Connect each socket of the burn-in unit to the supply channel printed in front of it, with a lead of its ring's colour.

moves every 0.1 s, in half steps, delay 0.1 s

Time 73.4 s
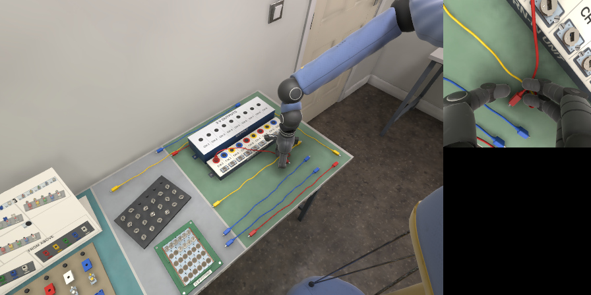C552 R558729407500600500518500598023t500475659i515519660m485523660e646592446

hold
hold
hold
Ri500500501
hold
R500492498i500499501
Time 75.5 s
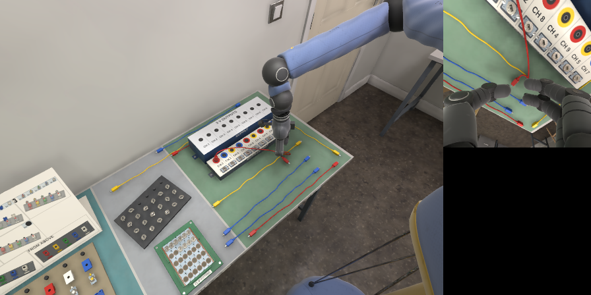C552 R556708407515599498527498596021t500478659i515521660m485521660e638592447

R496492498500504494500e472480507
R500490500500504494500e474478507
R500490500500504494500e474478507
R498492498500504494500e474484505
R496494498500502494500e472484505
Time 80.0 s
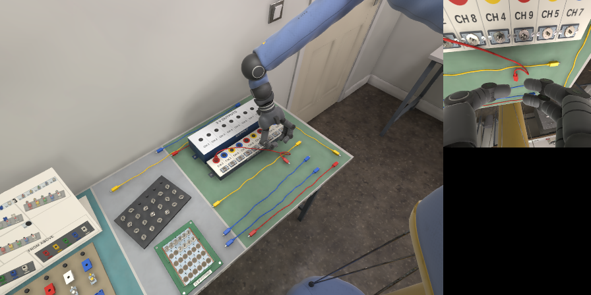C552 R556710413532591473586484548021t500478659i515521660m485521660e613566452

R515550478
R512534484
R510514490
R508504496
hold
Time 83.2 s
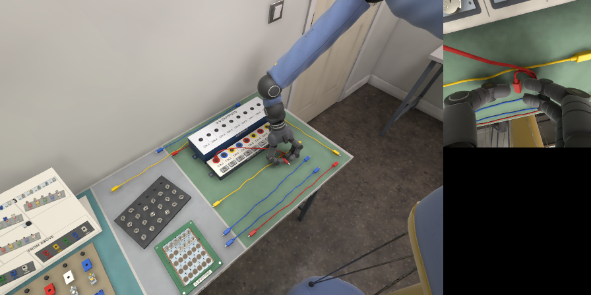C552 R563728404527592471591486538020t500478659i515520660m485521660e614571452

Ri500502501
hold
hold
hold
hold
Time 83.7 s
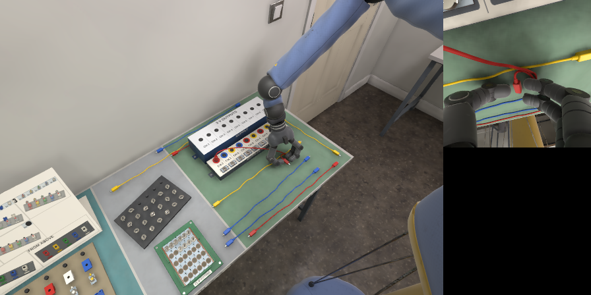C552 R563728404527592471591486538020t500478659i515520659m485521660e614571452

R496492508498504498500i500503502
R491484520494506494500
R489484522486510488500
R490490514479516483500i500501500
R496496504482514485500i500499499
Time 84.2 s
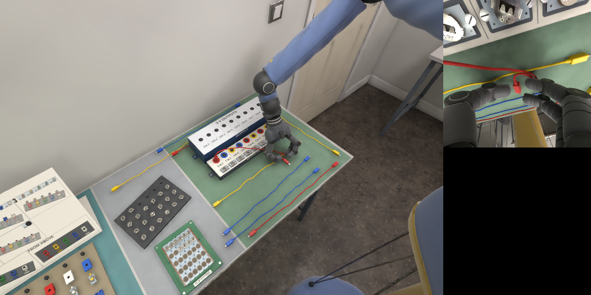C552 R562726407530588462593482534022t500478659i515523661m485521660e612571451

R500500494488508490500
R504498494494504494500
hold
R502498496i500499500
hold
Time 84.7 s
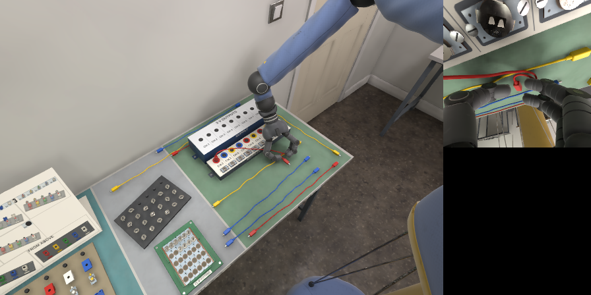C552 R561726407534582453593478530021t500478659i515522660m485521660e607573451

R500498498
hold
R502498498
hold
hold
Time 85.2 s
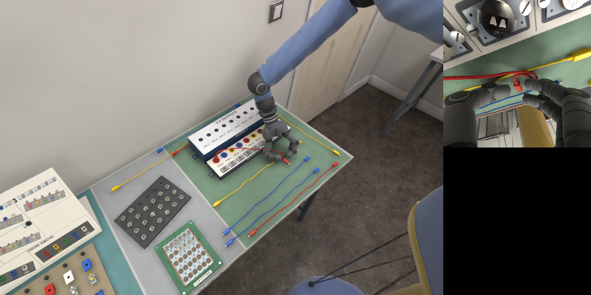C552 R561726407534582453593478530021t500478659i515521660m485521660e607574451

R502496500
hold
R502498498
hold
R502498496
R504500492500498502500
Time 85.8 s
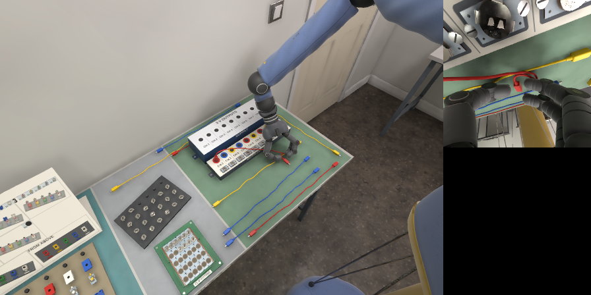C552 R561726407534582453593478530021t500478659i515521660m485521660e607574451

R506502490
R506502490
R504502492
R504502492
R506504490
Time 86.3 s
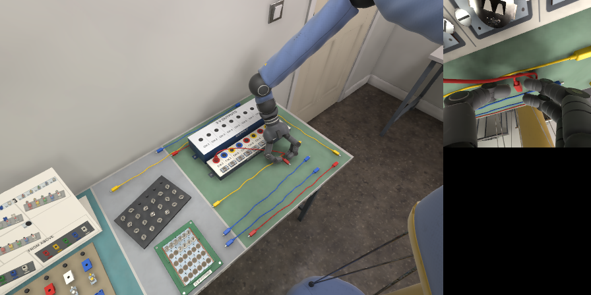C552 R562727406534582454593479531021t500478659i515520660m485521660e607574451

R506504490i500501500
R506502490
R506502490
R506502490i500502501
R506504490
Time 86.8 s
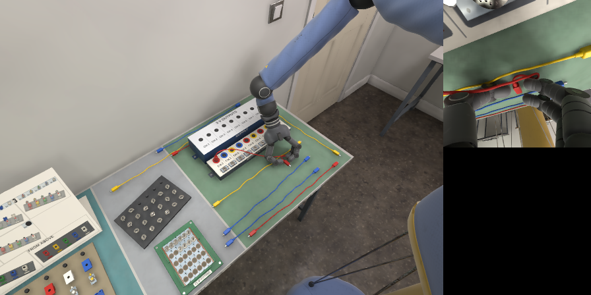C552 R563729403534582454593479531020t500478659i515520659m485521660e607575450

R506504490i500502501
R502496500
Ri500502502
Ri500502502
hold
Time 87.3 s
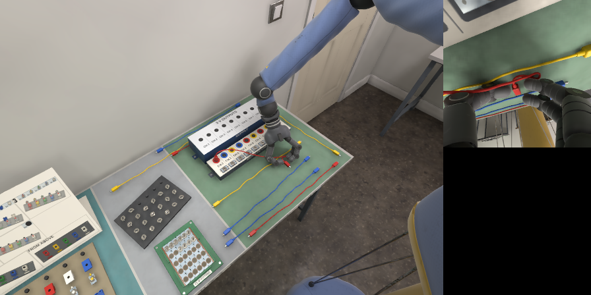C552 R563729403533582454593479530021t500478659i515521660m485521660e607575450

hold
hold
R502496494i500502501
R502494490
R502494488
R502496488
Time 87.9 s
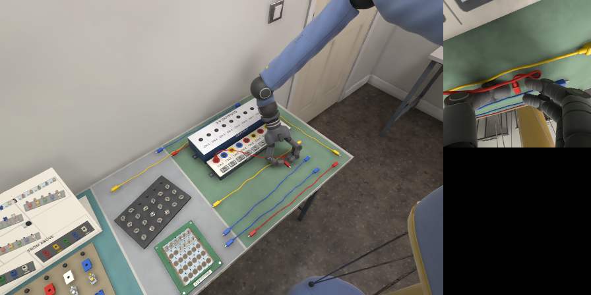C552 R563728402534582454593479531021t500478659i515522661m485521660e607575450

R502498492i500499499
R500500496
hold
hold
hold
Rt500505500i500495500m500495500
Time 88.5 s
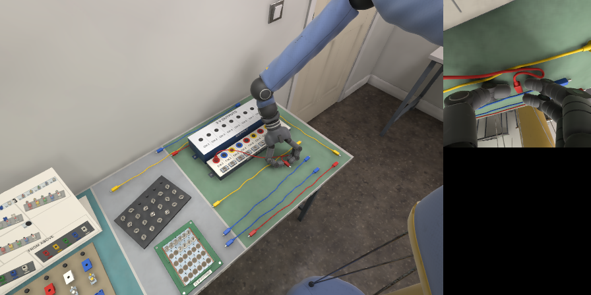C552 R563729401534582454593479531021t500478659i515522660m485521660e607575450

hold
Ri500495500m500495500
Rt500503500i500495500m500495500
Rt500503500i500495500m500495500
Rt500503500i500495500m500495500
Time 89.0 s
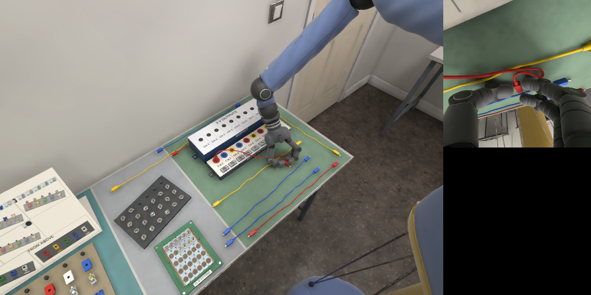C552 R563729401534582454593479530010t500483659i515516660m485515660e607575450

Rt500504500i500495500m500495500
Rt500499499i500499499m500495500
Rt500500499i500499499m500501500
Rt500507495i500492496m500496497
Rt500515491i500486493m500490493
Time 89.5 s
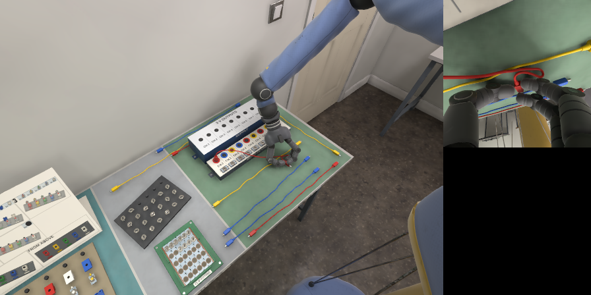C552 R563729401534582454593479530005t500485658i515515660m485510660e607575450

Rt500519488i500482490m500485491
Ri500481489m500489493
Rt500518488i500478489m500493497
Rt500518488i500478488m500493497
Rt500519488i500477488
Rt500519487m500493496
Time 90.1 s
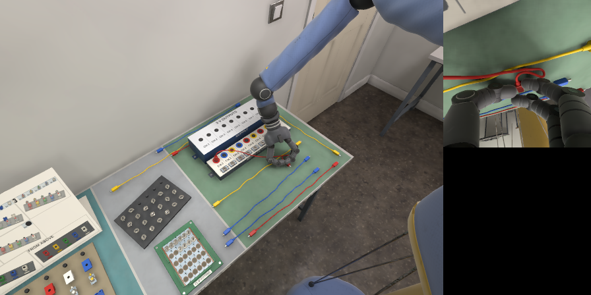C552 R563729401534582454593479531000t500488658i515516661m485500655e607575450

R504484498
R504458498t500519487i500476486m500492495
R502426498t500516489i500477487m500494496
R498400498t500513492i500480489m500497498
R492384498504498504500
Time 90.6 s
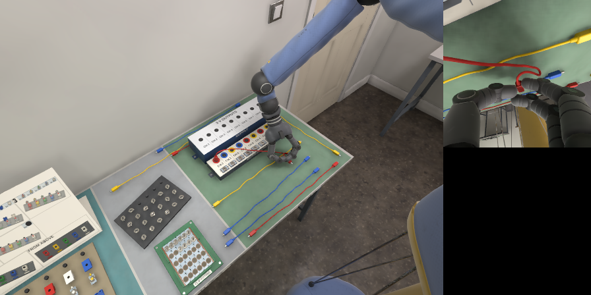C552 R563720401533582454593479530000t500489658i515517662m485500656e613571451

R482374503512498512500t500516490i500478488m500495497
R466378511521498521500t500518488i500476487m500493496
R446392518531494533500t500519486i500475485m500492494
R429414522539494539500
R417436528543494541500t500521485i500475486m500491494
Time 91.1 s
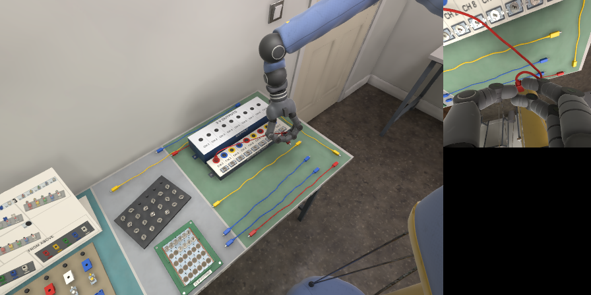C552 R555689404519593469595491530000t500489659i515516662m485500656e634561452

R407454533543494543500
R399468535543494543500
R395480537547494543500
R395490535547494541500
R397500535549494541500e458504503
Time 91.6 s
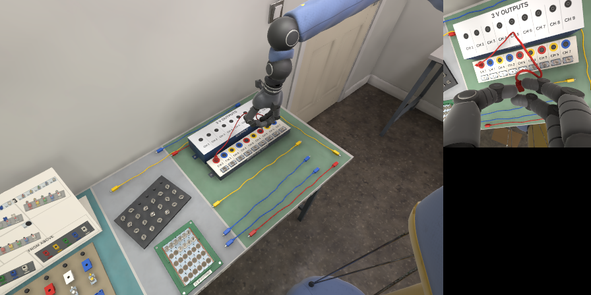C552 R528678415481598509592514536000t500489659i515517663m485500657e636560452

R397510533549494541500
R407522531545496539500
R435538524535498529500
R451544519529498521500
R464552515520498515500
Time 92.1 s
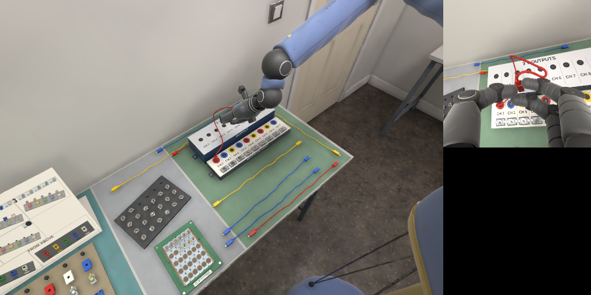C552 R502683425453577543584525548000t500490659i515517663m485500657e622564452

R478562511
R486560508
R494548504e476516495
R498528500e484508496
Rt500519486i500476487m500492494
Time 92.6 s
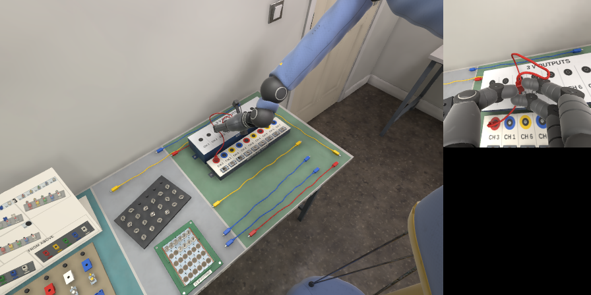C552 R495698429448569550582526551000t500490659i515517663m485500657e613570452

Rt500516489i500478489m500494496
Rt500513491i500481491m500497498
Rt500510493i500484492m500499499
R500498498
Ri500484492
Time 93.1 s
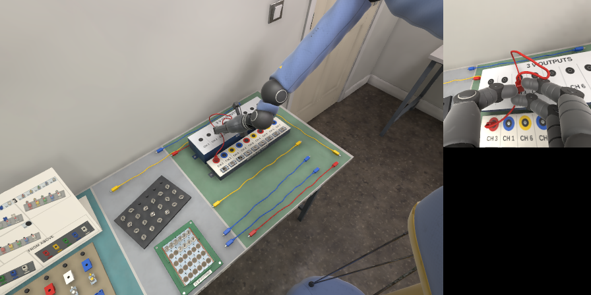C552 R495699429447569549582526551000t500489659i515516663m485500657e613570452

R494498504
R484498514502500500500
R475502523
R471506527502500498500
R473510523502500498500
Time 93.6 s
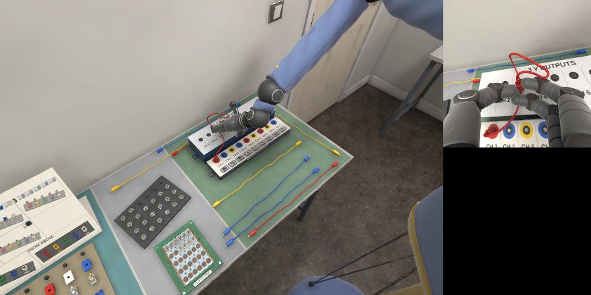C552 R492700433447569550582526551000t500489660i515516663m485500657e611571451

R477514519
R486514514502500500500
R494514506
R498510500
hold
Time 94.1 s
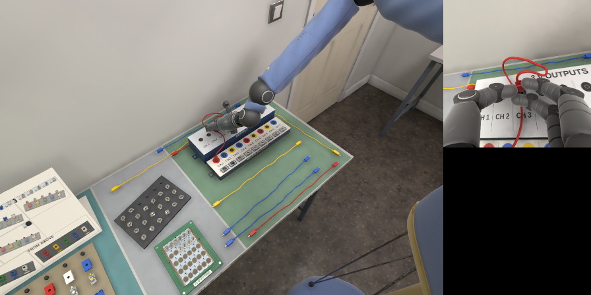C552 R486705438448569551582524552000t500489660i515516663m485500657e605573451

hold
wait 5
R502496496
R502498496
hold
R502500498
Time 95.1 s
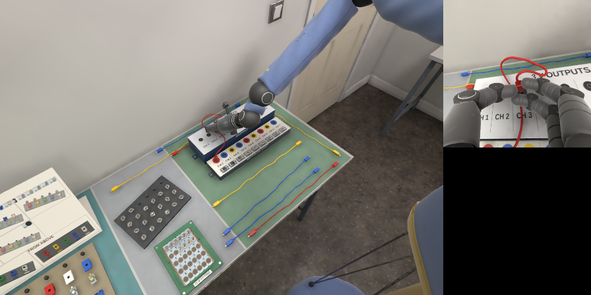C552 R486705438448569551582524552000t500489660i515516663m485500657e605573450

Rt500513491i500482491m500496497
Rt500515490i500480490m500495497
R504500496t500517488i500479489m500493496
Rt500518487i500477488m500492495
R504500496t500520485i500475487m500491494
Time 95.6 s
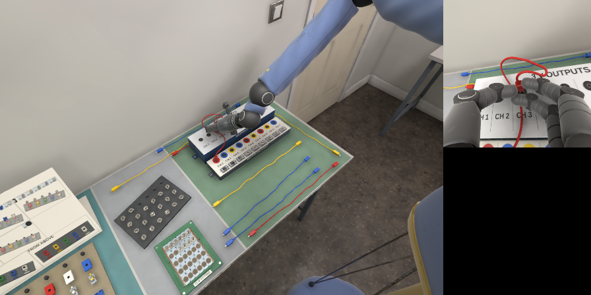C552 R486705438448569551582524552000t500489659i515516663m485500657e605573450

R504500496t500521484i500475486m500490493
R504500494
R506500494500500496500
R504496494500500492500t500519486m500492494
R504496494500500490500t500520485m500491493
